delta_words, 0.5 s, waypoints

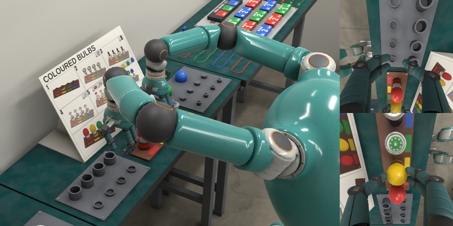R -30 1055 1505, -2 100 -1, 89 1 -46, 38, tips 0 -28 145, 12 27 146, -12 28 146. L -127 1035 1302, 1 100 -1, -88 1 47, 26, tips 0 22 146, 12 -21 147, -12 -21 146. Base. Camera 1143, 1 57 82, 100 -2 0

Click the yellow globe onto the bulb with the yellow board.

R down 5 close 13t500501500i500499500m500500501 L right 0 open 1t500500500i500499500m500500500 B500500500
